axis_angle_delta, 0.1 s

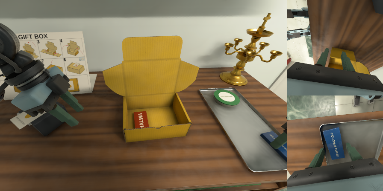R 357 -511 37, 0 0 -100, -6 100 0, 68. L 467 142 163, -2 -34 -94, 100 -5 0, 40. Base. Head -8 41. Camera 219 -12 428, 74 -11 -66, -14 -99 0

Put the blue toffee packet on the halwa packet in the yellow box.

right position: -0.1 0.0 -1.2; rotation: 0.01 -1.00 -0.07 0.2
left position: 0.0 0.0 0.0
base: 0.0 0.0 0.0
